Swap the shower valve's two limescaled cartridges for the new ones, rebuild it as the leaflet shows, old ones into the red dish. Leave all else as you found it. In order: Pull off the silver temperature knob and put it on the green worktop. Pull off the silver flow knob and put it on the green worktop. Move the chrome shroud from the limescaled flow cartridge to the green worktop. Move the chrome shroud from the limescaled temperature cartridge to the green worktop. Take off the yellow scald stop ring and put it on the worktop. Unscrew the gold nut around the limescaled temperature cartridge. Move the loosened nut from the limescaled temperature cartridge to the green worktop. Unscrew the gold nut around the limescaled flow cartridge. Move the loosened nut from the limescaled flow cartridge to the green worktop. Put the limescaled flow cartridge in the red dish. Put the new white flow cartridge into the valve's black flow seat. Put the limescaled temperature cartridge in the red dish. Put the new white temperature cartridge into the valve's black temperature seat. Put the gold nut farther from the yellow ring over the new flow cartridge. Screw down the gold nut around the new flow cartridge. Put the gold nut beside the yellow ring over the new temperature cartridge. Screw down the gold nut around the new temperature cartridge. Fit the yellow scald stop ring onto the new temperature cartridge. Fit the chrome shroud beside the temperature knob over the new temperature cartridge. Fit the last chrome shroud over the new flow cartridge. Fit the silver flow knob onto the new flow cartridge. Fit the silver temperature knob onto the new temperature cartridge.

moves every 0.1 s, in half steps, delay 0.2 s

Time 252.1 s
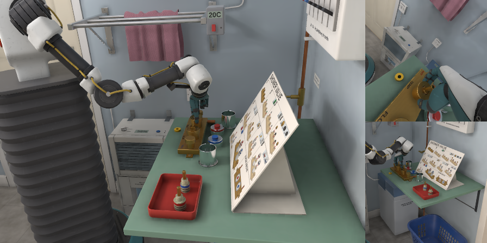C525 R504633539500600500505500600043t514516624i524574625m506575625r490543556l478542551e428590500

R497498499499618498500
R497498499499616498500
R497498499500614500500
R496498500500612500500
R496498500498614501500
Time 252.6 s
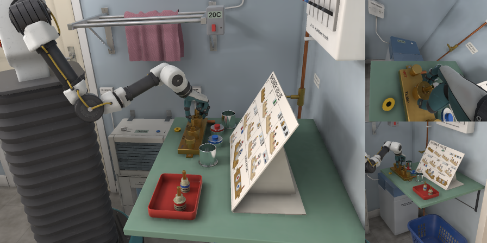C525 R504633539500600500587500550043t515517624i524575625m506575625r490543556l478542551e408601505

R496498500496616500500t501520496i498488498m501489497
R496498500496618500500
R496498500498620501500
R496498500500620500500
R496498502498618501500
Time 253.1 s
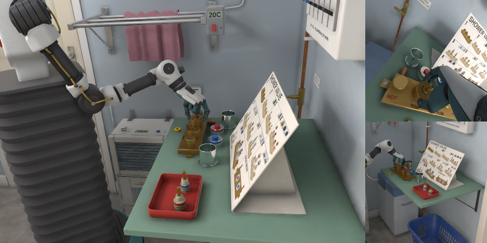C525 R504633539500600501589500454043t515517624i524575625m507575625r490543556l478542551e406600527

R496498502498616501500
R496498502500616500500
R496496502500602500500
R496496502501584502500
R498498501501572502500
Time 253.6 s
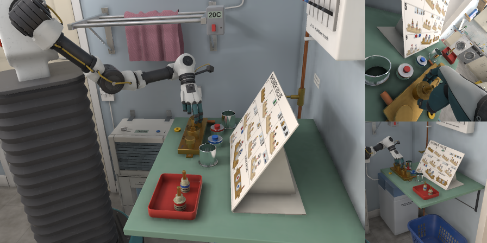C525 R504633539501600500506500400043t515517624i524575625m507575625r490543556l478542551e425585539

R496496502500556500500
R496496502500532500500
hold
hold
Rt503520497m500490497
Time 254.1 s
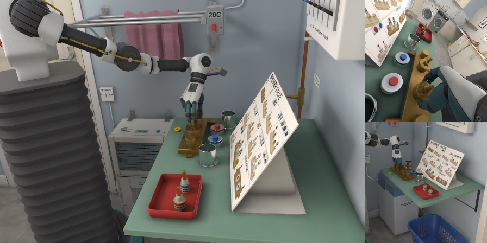C525 R504633539500600499452500412043t514517624i524575625m507575625r490543556l478542551e440566542

Rt503516497i498491498m500492497
Rt501506499i499496499m500497499
R496496502500496500500t499499500i500501500m500501500
R496496502500484500500t499497500i500503500m500503500
R498496501500468500500t499495500i500504500m500504500
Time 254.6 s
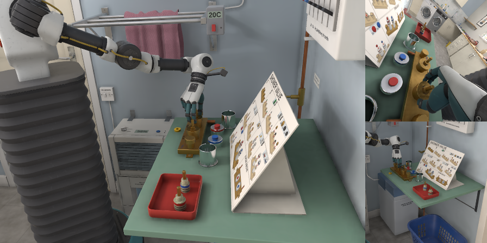C525 R504633539500600500451500413044t515516624i524575625m507576625r490543556l478542551e441566542

R497498499501442497500i500505500m500505500r500499502l500499501
R496498500501420497500t500498500m500503500r500498506l500498505
R494498501500406500500t501500500i500502500r500498504l500499504
R497496499497394499500t501501500r500498506l500500504
R497496499497386499500r500499505l501499504
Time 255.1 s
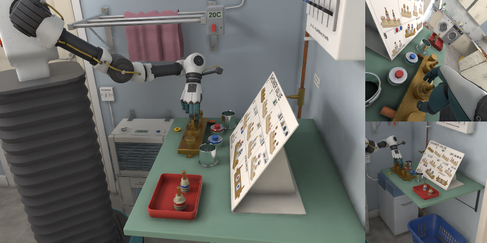C525 R504634539500600501487501401055t514511624i524581625m507582625r490542558l478540552e430580540

R496498500499384498500i500499500l501499504
R498496501499384498500r500500502
R498496501499384498500r500500501
R498496501500382500500
R497498499502382499500
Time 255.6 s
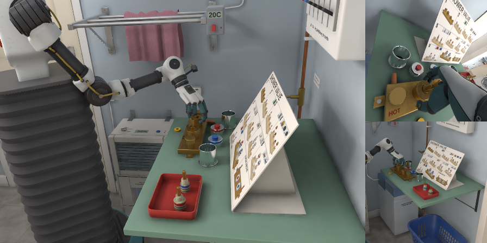C525 R503633539500600500574500433054t515512624i524581625m507582625r490540565l479539559e409597531

R498498501502384499500
R499498503502386499500
R499496503502386499500
R499496503503388501500
R499496503501386502500
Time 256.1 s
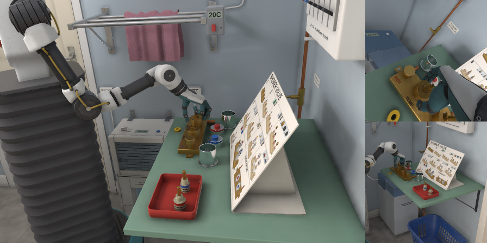C525 R503634538500600499596500528054t515512624i524581625m507582625r490540566l479539559e405602511

R500496500501386502500
R500496500503384501500
R500494500504382503500
R499494503502386504500
R499494503501396502500
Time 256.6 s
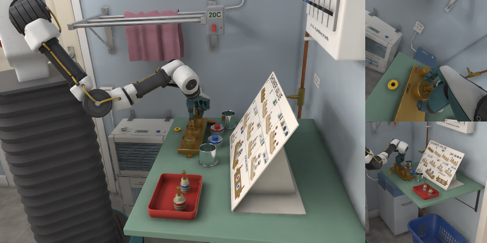C525 R503634538501600498529501596054t515512624i524581625m507582625r490540566l479539559e422594498

R497494504501406502500
R496492500501430502500
R494492501501462502500
hold
hold
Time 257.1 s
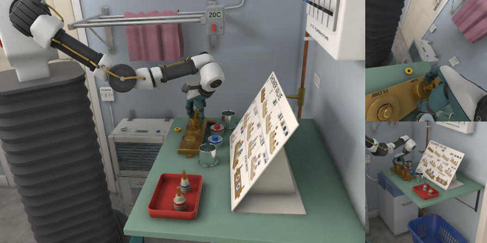C525 R504634539501600500447500585054t515512624i524581625m507582625r490540566l479539559e442577512

hold
Rt500505500i500495500m500495500
hold
R497496504500502500500t500505500i500495500m500495500
R498496501500504500500t500499500i500498500m500498500
